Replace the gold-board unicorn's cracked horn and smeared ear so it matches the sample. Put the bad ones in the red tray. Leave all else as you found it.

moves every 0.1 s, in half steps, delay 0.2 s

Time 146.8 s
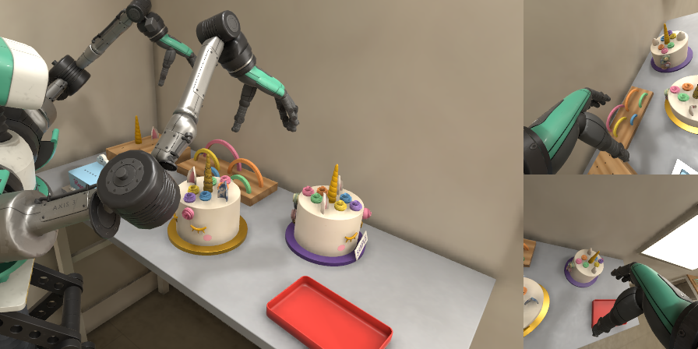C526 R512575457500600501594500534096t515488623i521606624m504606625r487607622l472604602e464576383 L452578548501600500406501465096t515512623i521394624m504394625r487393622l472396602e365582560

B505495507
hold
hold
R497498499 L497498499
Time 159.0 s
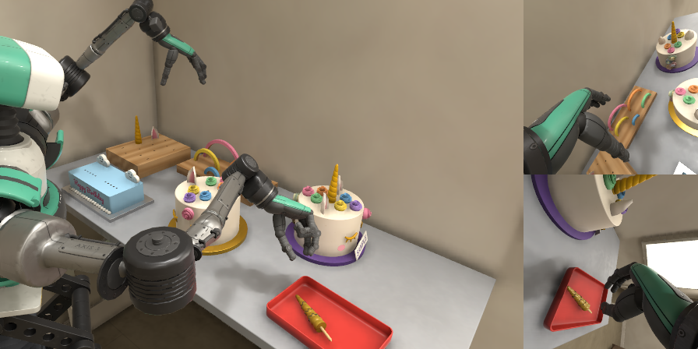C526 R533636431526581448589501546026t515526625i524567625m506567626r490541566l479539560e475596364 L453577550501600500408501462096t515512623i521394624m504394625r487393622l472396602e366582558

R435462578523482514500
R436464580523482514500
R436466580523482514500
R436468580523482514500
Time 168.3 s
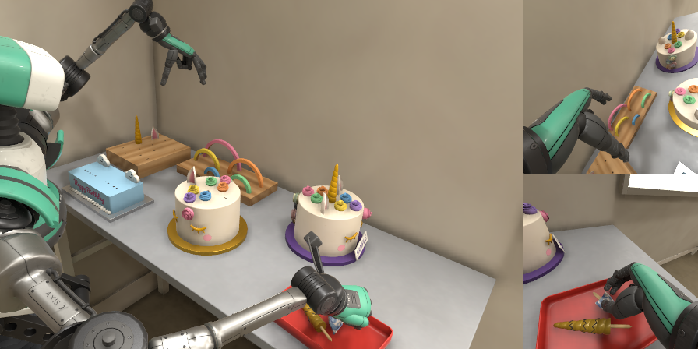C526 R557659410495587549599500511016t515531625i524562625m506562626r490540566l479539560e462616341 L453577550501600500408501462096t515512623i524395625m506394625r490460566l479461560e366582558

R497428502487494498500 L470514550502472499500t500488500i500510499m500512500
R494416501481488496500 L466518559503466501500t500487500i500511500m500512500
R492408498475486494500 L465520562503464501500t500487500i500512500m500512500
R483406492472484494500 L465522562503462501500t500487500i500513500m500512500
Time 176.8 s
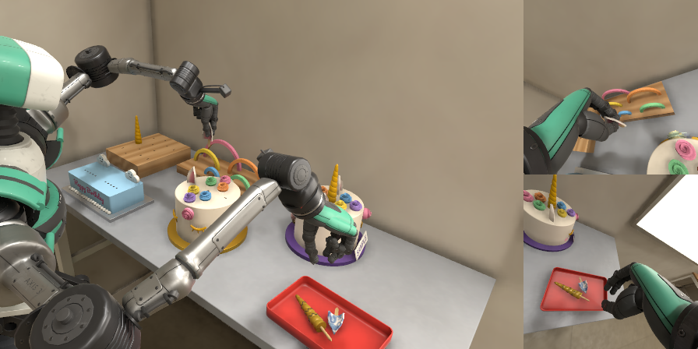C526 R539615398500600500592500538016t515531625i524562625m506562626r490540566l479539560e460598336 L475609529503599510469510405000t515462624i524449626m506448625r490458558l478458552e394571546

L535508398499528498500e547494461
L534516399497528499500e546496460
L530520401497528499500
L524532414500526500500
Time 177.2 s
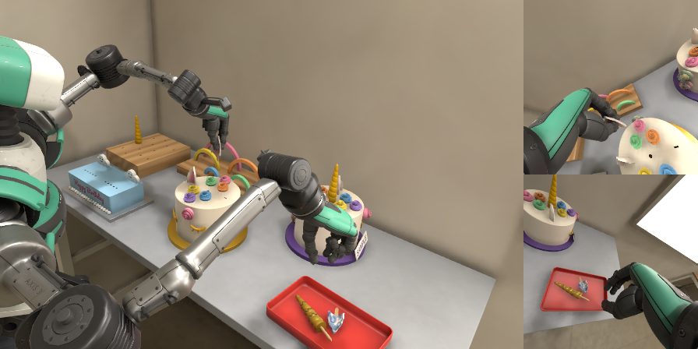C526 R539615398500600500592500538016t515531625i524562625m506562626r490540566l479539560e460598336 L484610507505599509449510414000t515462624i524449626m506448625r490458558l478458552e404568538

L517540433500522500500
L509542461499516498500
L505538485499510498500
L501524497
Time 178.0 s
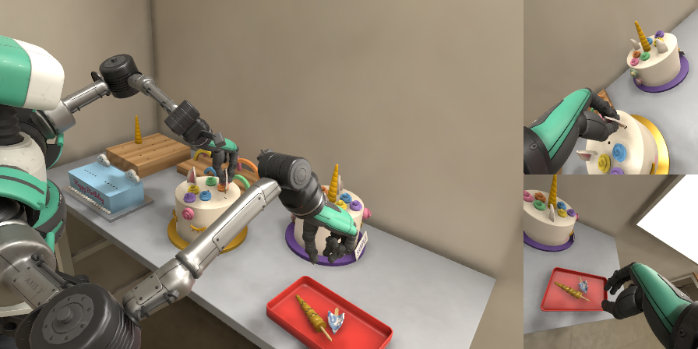C526 R539615398500600500592500538016t515531625i524562625m506562626r490540566l479539560e460598336 L490622486507600507431510428000t515462624i524449626m506448625r490458558l478458552e414572530

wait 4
L500508500
L500516500498500501500e500500500
L499516503
L499512506
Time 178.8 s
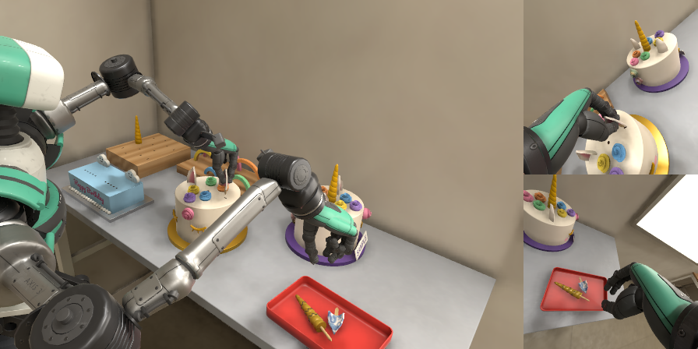C526 R539615398500600500592500538016t515531625i524562625m506562626r490540566l479539560e460598336 L490623486507600507431510428000t515462624i524449626m506448625r490458558l478458552e414573531

L500512507t503492498
L500510507
L500510504
L498512501
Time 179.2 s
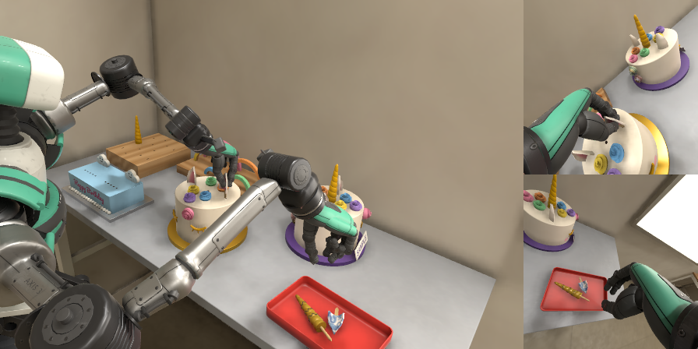C526 R539615398500600500592500538016t515531625i524562625m506562626r490540566l479539560e460598336 L490626487506600506431509428000t516462624i525449626m506448625r490458558l478458552e414573531

L500506500
hold
hold
hold
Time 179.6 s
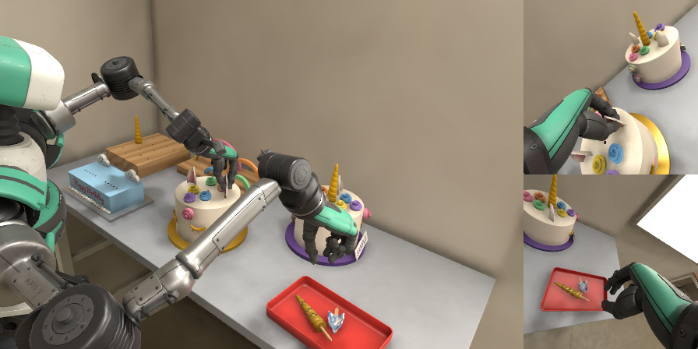C526 R539615398500600500592500538016t515531625i524562625m506562626r490540566l479539560e460598336 L490628488506600506431509428000t516462624i525449626m506448625r490458558l478458552e414574532

L499510498
L499520498
L499524498
L500520500
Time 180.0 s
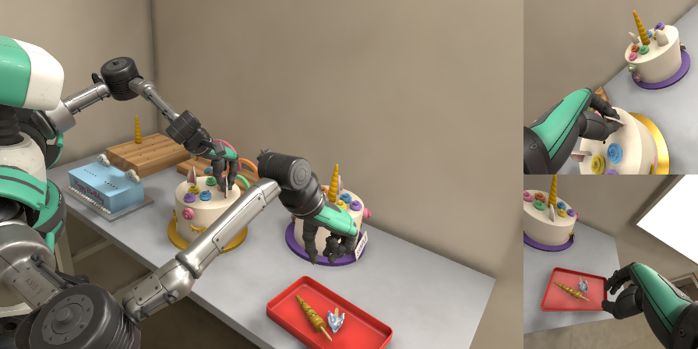C526 R539615398500600500592500538016t515531625i524562625m506562626r490540566l479539560e460598336 L490629488506600507431509428000t516462624i525449626m506448625r490458558l478458552e414575532

L500512500
hold
hold
hold
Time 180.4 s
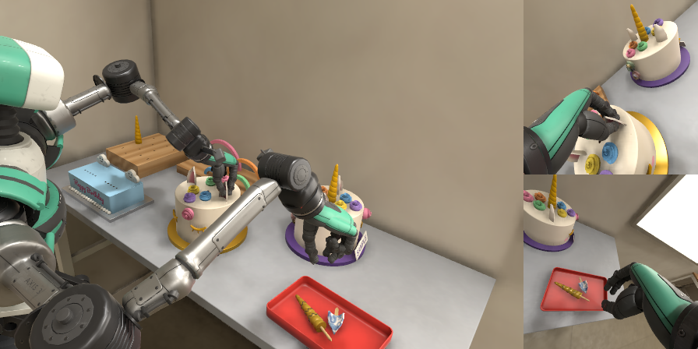C526 R539615398500600500592500538016t515531625i524562625m506562626r490540566l479539560e460598336 L490632488507600507431509428000t516461624i525449626m506448625r490458558l478458552e415576532

hold
Lt502492497m500503499
Lt501496499i499502500m500501500
L500498500t500501500i500499500m500500499
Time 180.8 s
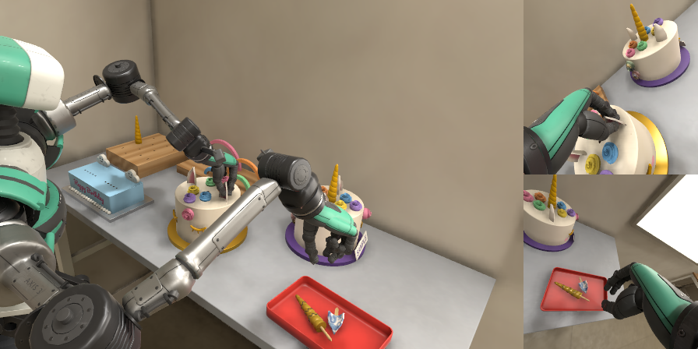C526 R539615398500600500592500538016t515531625i524562625m506562626r490540566l479539560e460598336 L490633488506600506431509428000t516462624i525449626m506448625r490458558l478458552e415576532

Lm500499500
Lt500502500i500498500m500498500
Lt500502500i500498500m500497500
Lt500503500i500497500m500496500
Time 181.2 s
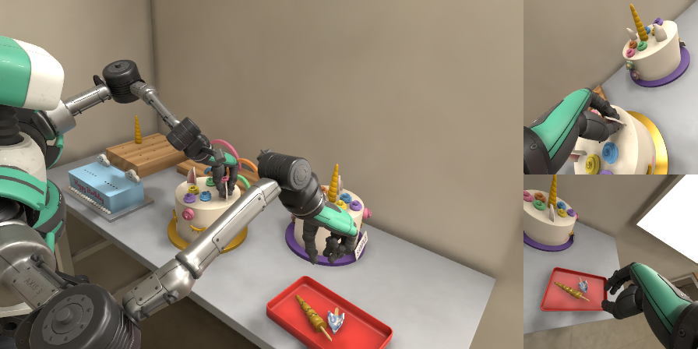C526 R539615398500600500592500538016t515531625i524562625m506562626r490540566l479539560e460598336 L490633487506600506431509428001t516463625i525448626m507447625r490458558l478458552e415576532

Lt500508500i500486501m500491500r500501503l501502502
Lt500506500i500488500r500501504l500501503
Lt499504500i499493499m500494500l500500504
Ll500500503
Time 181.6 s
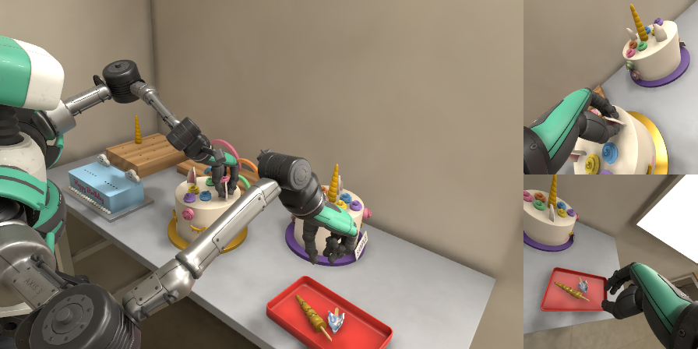C526 R539615398500600500592500538016t515531625i524562625m506562626r490540566l479539560e460598336 L490632487506600506431509428013t516468625i525440626m507440625r490459559l478460553e415576532

Lr500500502l500500503
L500496500t500502500i500499500m500498500
L500480500t500505500i500494500m500494500r500500502
L498460501r500500502l501500501
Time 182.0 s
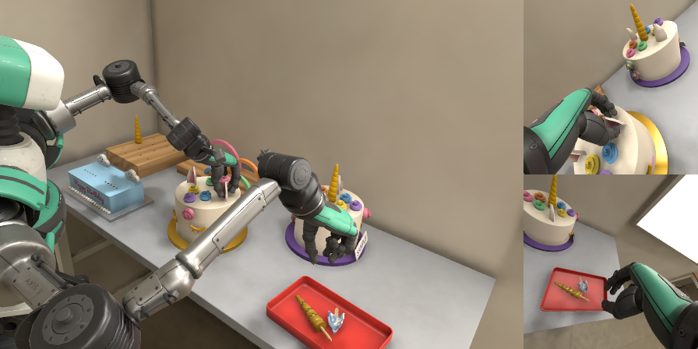C526 R539615398500600500592500538016t515531625i524562625m506562626r490540566l479539560e460598336 L490632487506600506431509428019t515471625i524436625m507436625r490459562l478460557e415576532

L497446502i500496500r500500502e489474497
L494438506500498500500r500500502
L480438529500494500500l500501501
L465446553500492500500
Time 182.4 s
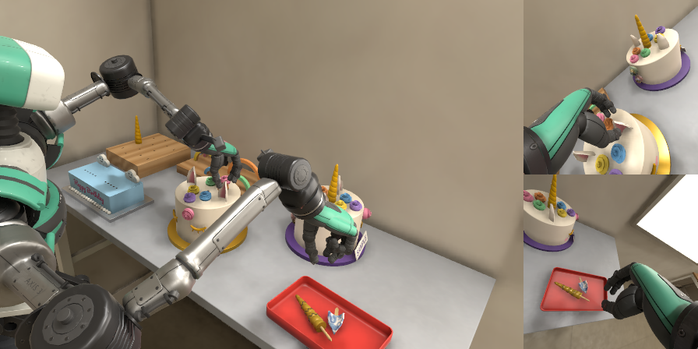C526 R539615398500600500592500538016t515531625i524562625m506562626r490540566l479539560e460598336 L490624488506600506431509428029t515475625i524431625m507431625r490459565l478460558e414573532

L448458572500492500500
L440468582498492501500e428496554
L438476586498492501500l501500500e424502552
L438484586499490503500e422508549
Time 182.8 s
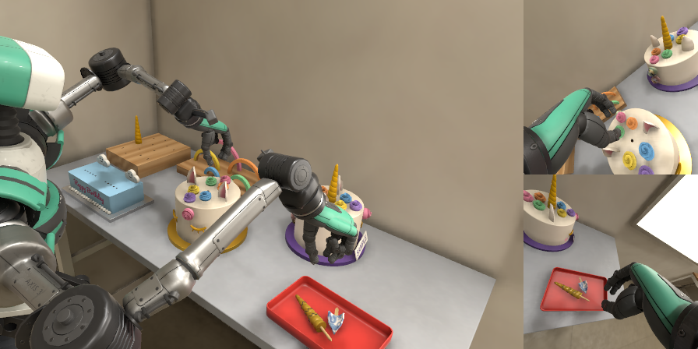C526 R539615398500600500592500538016t515531625i524562625m506562626r490540566l479539560e460598336 L481613500506600507435509424030t515475625i524431625m507430625r490459566l478461559e405570538

L438488586499490503500
L438490586501492502500
L438492586500492500500
L438494586498490501500
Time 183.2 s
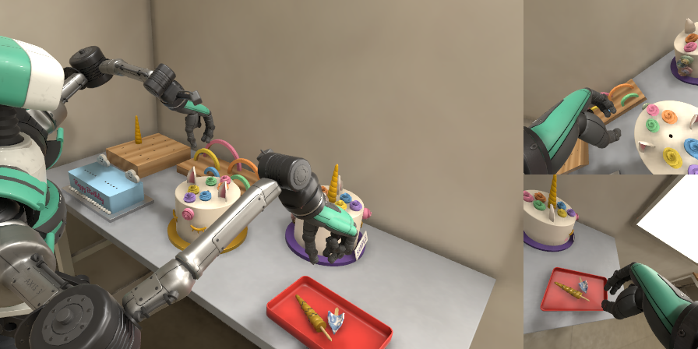C526 R539615398500600500592500538016t515531625i524562625m506562626r490540566l479539560e460598336 L468610518505600506440508420030t515475625i524431625m507430625r490459566l479461559e387572550

L438496586499490503500e416532524
L438498586501490502500e415534518
L438500586501490502500e420540512
L438502586499492503500e424546507
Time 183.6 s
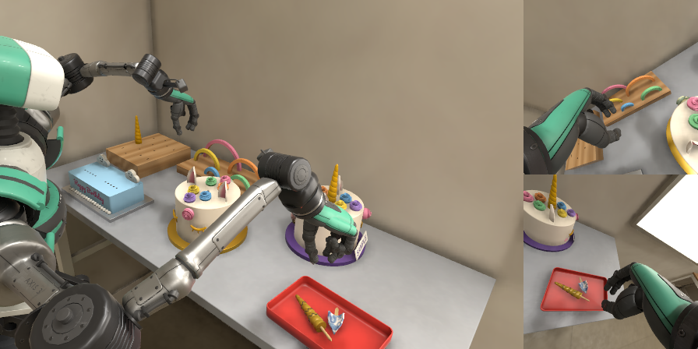C526 R539615398500600500592500538016t515531625i524562625m506562626r490540566l479539560e460598336 L454609537504600505446507416030t515475625i524431625m507430625r490459566l479461559e369580557

L439502587498492501500e426548502
L437504589500490500500e430548497
L436504587501490502500
L438506586501490502500
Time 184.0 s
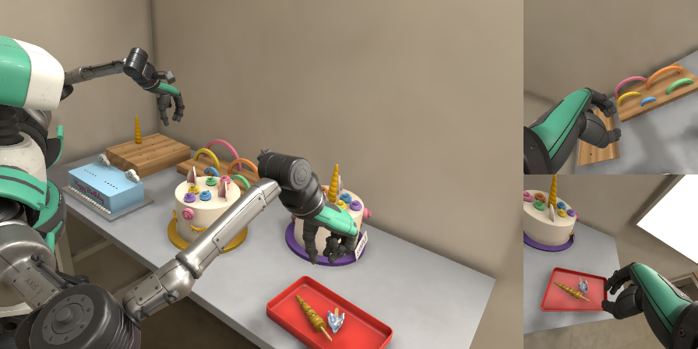C526 R539615398500600500592500538016t515531625i524562625m506562626r490540566l479539560e460598336 L441609556504600504451506413030t515475625i524431625m507430625r490459566l479461559e352589558

L440508585500490500500
L438508586500492500500
L438510586501492502500
L438512586499490503500e465534482
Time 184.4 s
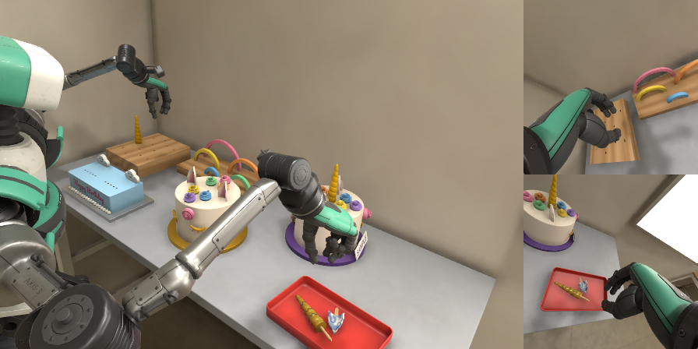C526 R539615398500600500592500538016t515531625i524562625m506562626r490540566l479539560e460598336 L427611575503600504458505410030t515475625i524431625m507430625r490459566l479461559e338599556

L438512586498490501500e472532485
L440514585500492500500e474526485
L440518585500492500500e477520486
L440522585500490500500e480520487
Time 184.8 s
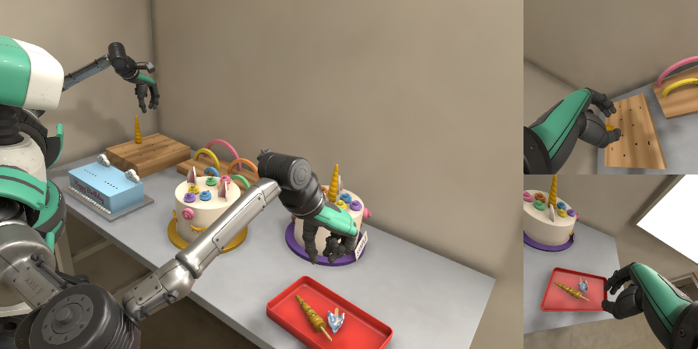C526 R539615398500600500592500538016t515531625i524562625m506562626r490540566l479539560e460598336 L413614594502600503463504407030t515475625i524431625m507430625r490459566l479461559e330606552

L444524580501490502500
L447528571501492502500
L462528549500494500500
L479524530502496499500
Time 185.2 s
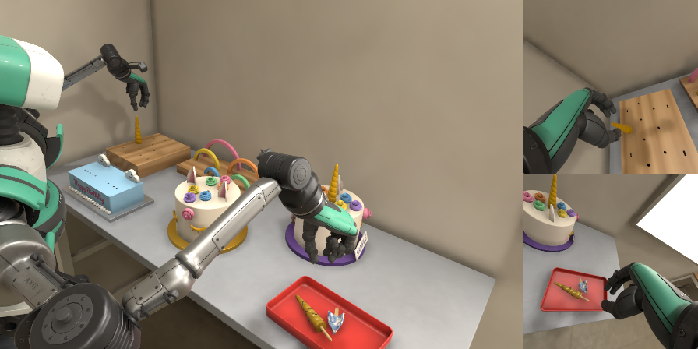C526 R539615398500600500592500538016t515531625i524562625m506562626r490540566l479539560e460598336 L401619611501600503469503405030t515475625i524431625m507430625r490459566l479461559e326609550

L491514512
hold
hold
L500500500
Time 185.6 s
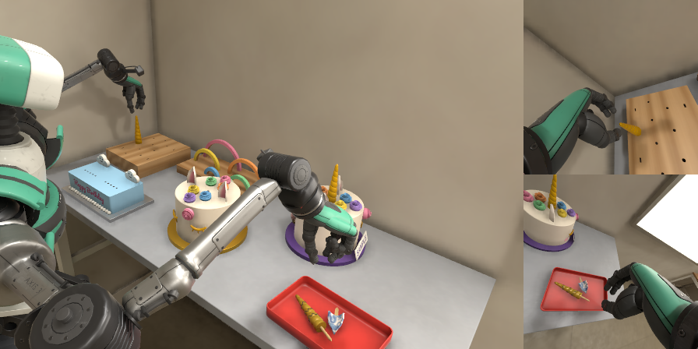C526 R539615398500600500592500538016t515531625i524562625m506562626r490540566l479539560e460598336 L396623617502600503472504404030t515475625i524431625m507430625r490459566l479461559e324611548

L500500500
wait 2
L500516500t500497500m500501500
L500534500t501493498i500503499m500503499r500500499l500500499
L500550500t500498500i500501500m500501500r500501500l500501500
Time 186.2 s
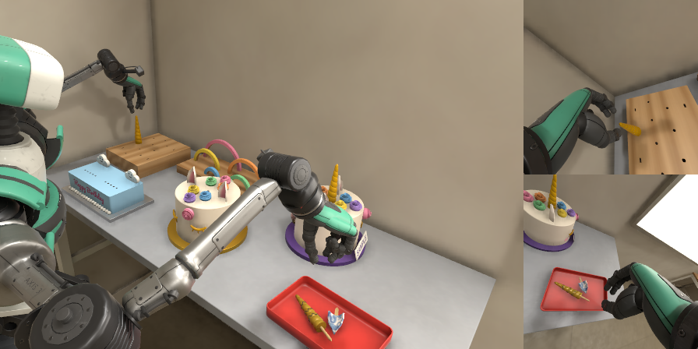C526 R539615398500600500592500538016t515531625i524562625m506562626r490540566l479539560e460598336 L397624617502600504472504404030t515475625i524431625m507430625r490459566l479461559e324611548

L500560500t500495499i500502500m500502500r500500499l500500499e488518489
L500560500t500496499i499502500m500502500r500500497l501500497
L500552500t500500501i500501500m500502500r500500501l500500501
L499540498t500498501i500504500m500504500
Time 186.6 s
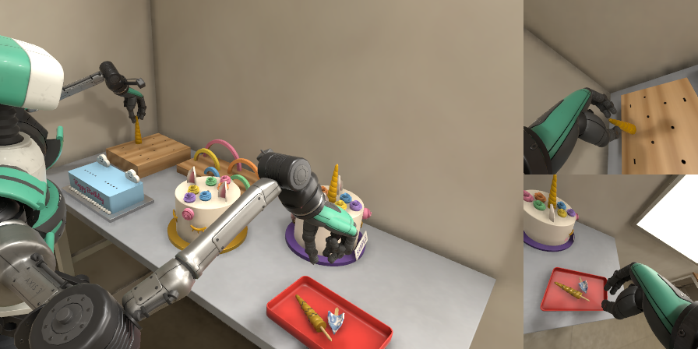C526 R539615398500600500592500538016t515531625i524562625m506562626r490540566l479539560e460598336 L397635617501600504472504404023t515470624i524432625m507432625r490460565l478461559e322613546

L499530498m500504500
L500516500t500496500i500504500m500504500
Lt500495500i500504500m500504500
Lt500499500i500504500m500504500
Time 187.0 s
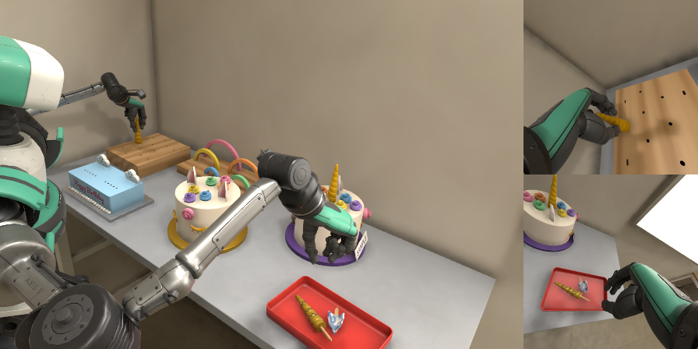C526 R539615398500600500592500538016t515531625i524562625m506562626r490540566l479539560e460598336 L397643617501600504472504404017t515468625i524436625m507437625r490460566l478461560e320614545

Li500504500m500499500
Lt500500499i500505500m500499500
Lt500497499i499500500m500501500
Lt500492498i499501499m499504499r500500499l501500499
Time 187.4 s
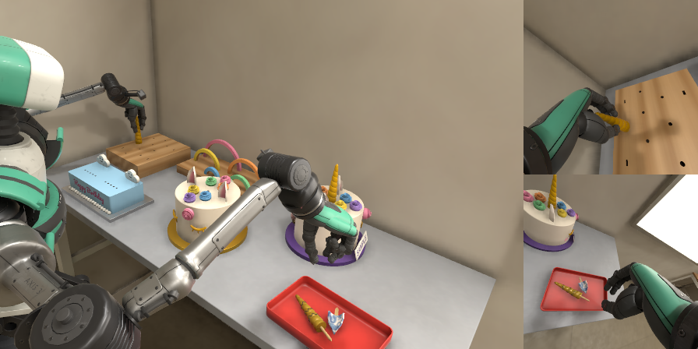C526 R539615398500600500592500538016t515531625i524562625m506562626r490540566l479539560e460598336 L397643617501600504472504404014t515468625i524440625m507438625r490460566l478461560e320614545

Lr500500497l501500497
Lt500494499
L499498498m500503499r500500497
L500486500i500503500r500499497l500499498
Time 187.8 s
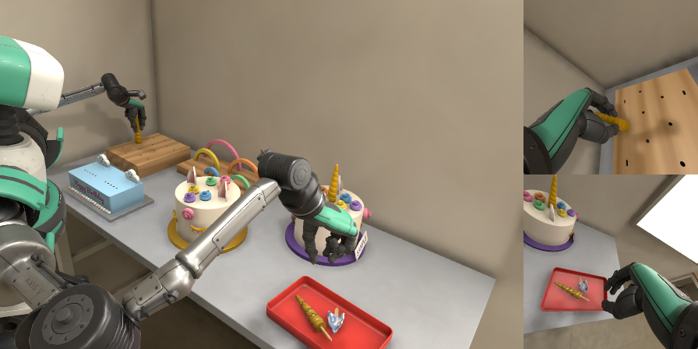C526 R539615398500600500592500538016t515531625i524562625m506562626r490540566l479539560e460598336 L397643617501600504472504404012t515466624i523440625m506439625r490460565l479461558e320614545

L500472500
L500460500r500499498l500499498
L500456500m500503499r500499498l500499498
L500460500i500502499
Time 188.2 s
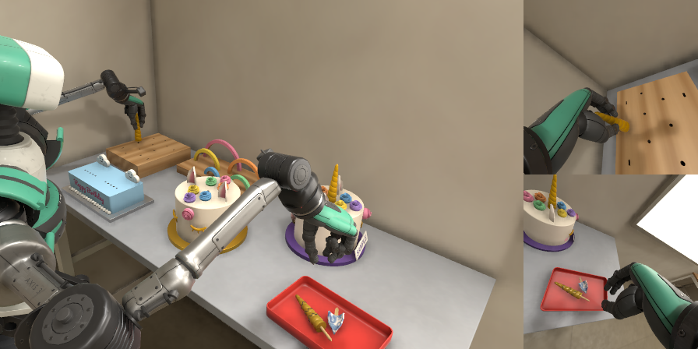C526 R539615398500600500592500538016t515531625i524562625m506562626r490540566l479539560e460598336 L397640617501600504472504404011t515466625i524440626m506439625r490459561l478460556e320614545

L500468500t501494499i499503499m500504499e509498506
L500482500t501493498e508504505
Lr500500499
hold
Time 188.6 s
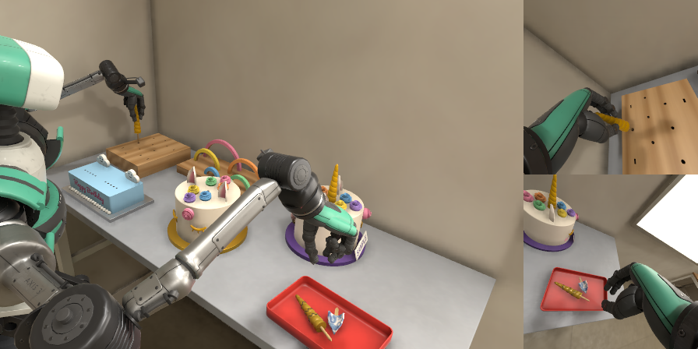C526 R539615398500600500592500538016t515531625i524562625m506562626r490540566l479539560e460598336 L397632617502600504472504404011t515466625i524441625m506440625r490459560l478459554e322612546

Ll501500499
L501496497i500504498r500499499
L505482492500502500500m500504498
L511464484500506500500i500504499
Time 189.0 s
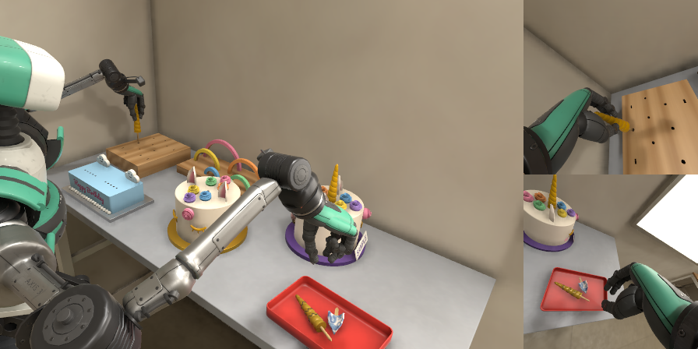C526 R539615398500600500592500538016t515531625i524562625m506562626r490540566l479539560e460599336 L397632617501600504472504404010t515465624i523441625m506440626r490459559l479459553e322613547

L527450460500510500500t500493498
L541446437498512501500r500500499l500500499
L551448423498514501500
L556454416500516500500
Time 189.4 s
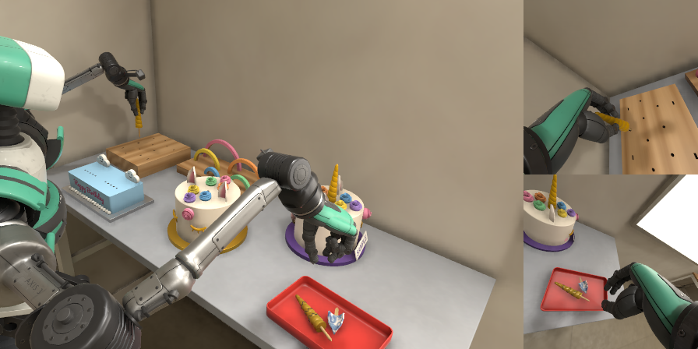C526 R539615398500600500592500538016t515531625i524562625m506562626r490540566l479539560e460599336 L401624611502600504467504406009t515465624i524442625m506440625r490458558l479459553e323611548

L557460413500516500500
L558466412498516501500e529484517
L558468412498516501500
L558468412500516500500
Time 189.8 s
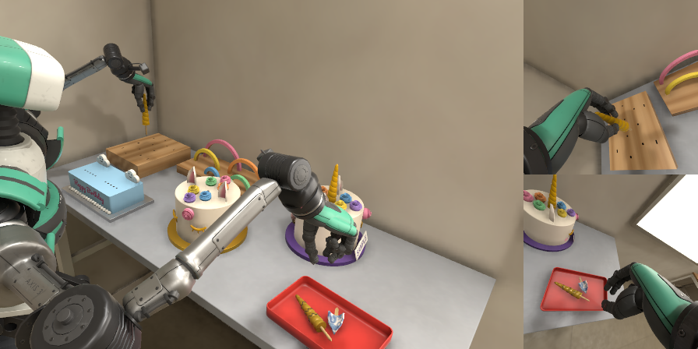C526 R539615398500600500592500538016t515531625i524562625m506562626r490540566l479539560e460599336 L413614593502600504456504410009t515465624i524442625m506440625r490458558l479459552e327607550

L560472411500516500500
L560472411499516498500
L560472411497516499500
L558472412498516501500
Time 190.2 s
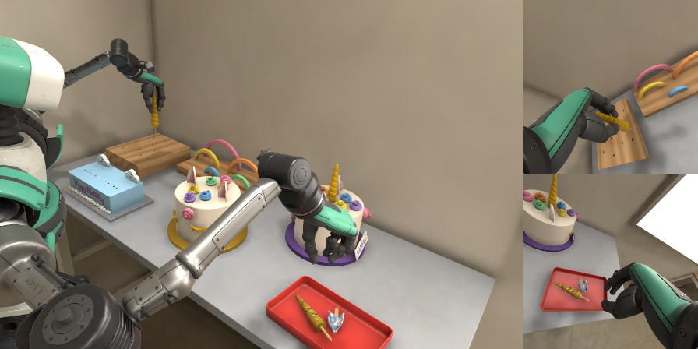C526 R539615398500600500592500538016t515531625i524562625m506562626r490540566l479539560e460598336 L426608573502600504446504416009t515465624i524442625m506440625r490458558l479459552e335602554

L559472409500516500500
L559472409499516498500e560446505
L560474411497514499500
L560474411499514498500
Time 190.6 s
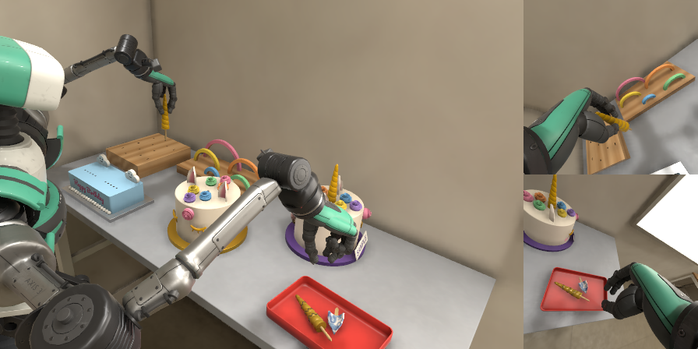C526 R539615398500600500592500538016t515531625i524562625m506562626r490540566l479539560e460598336 L439602554502600503436504423009t515465624i524442625m506440625r490458558l479459552e346592558

L560476411500516500500t502493498
L560476411500516500500e570444484
L560478411499516498500
L559480409499516498500
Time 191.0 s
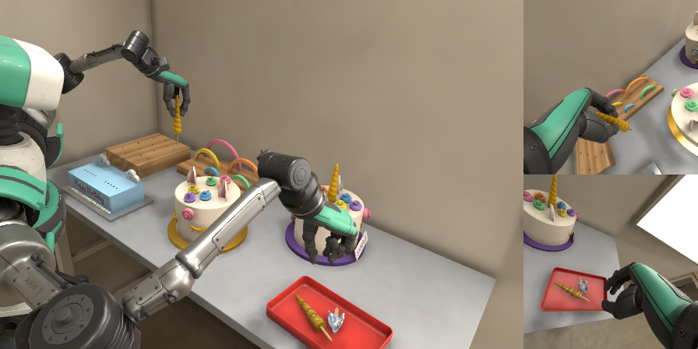C526 R539615398500600500592500538016t515531625i524562625m506562626r490540566l479539560e460598336 L452596534502600503428504431009t515465624i524442625m506440625r490458558l479459552e361580557

L559486406497516499500
L561494408500516500500e575464465
L560506411500516500500e570468461
L556520416499516498500
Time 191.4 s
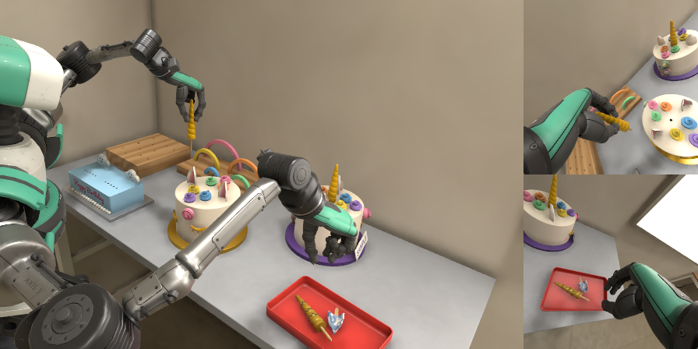C526 R539615398500600500592500538016t515531625i524562625m506562626r490540566l479539560e460598336 L465593514503600502420503440009t515465624i524442625m506440625r490458558l479459552e378570552

L544542430499514498500
L530560450499512498500
L516560476499510498500
L505546492
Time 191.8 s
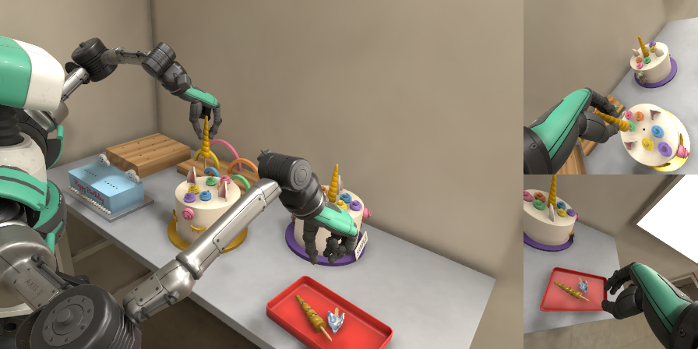C526 R540615398500600500592500538016t515531625i524562625m506562626r490540566l479539560e460598336 L476599497502600502414503449009t515465624i524442625m506440625r490458558l479459552e392566544

L500524500
hold
hold
Lt500494498i499504498
